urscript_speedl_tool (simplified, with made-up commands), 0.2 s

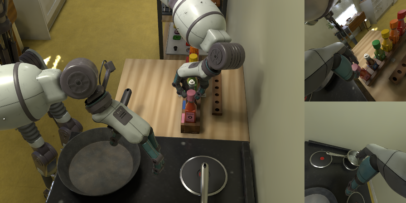R -84 759 571, 0 100 0, 83 0 -55, 119, tips 21 -14 152, 30 130 154, 6 130 155. L 89 902 930, -1 100 0, 87 1 -50, 23, tips 21 -36 153, 33 -79 155, 8 -79 154. Base. Camera 1084, -4 71 70, 100 5 0

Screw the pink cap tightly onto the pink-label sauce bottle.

right: speedl(in_tool([0.000, 0.000, 0.000, 0.00, 0.00, 0.00]), a=5)
right: rq_move(0)
right: set_thumb([0.000, 0.000, 0.000])
right: set_index([0.000, 0.000, 0.000])
right: set_middle([0.000, 0.000, 0.000])
left: speedl(in_tool([0.000, 0.000, -0.011, 0.00, 0.00, 0.00]), a=5)
left: rq_move(202)
left: set_thumb([0.000, 0.070, 0.015])
left: set_index([0.005, -0.045, 0.010])
left: set_middle([0.001, -0.034, 0.010])
set_base([0.000, 0.000, 0.00])
